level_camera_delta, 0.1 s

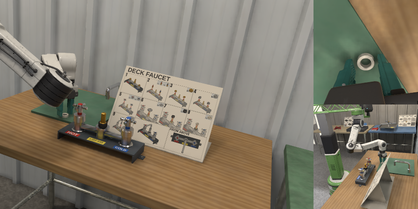R -324 573 1270, 0 100 0, -66 0 -75, 41. Base. Camera 606, 5 35 93, 99 -14 0

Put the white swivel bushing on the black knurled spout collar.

R500506500500500500500 B500500500
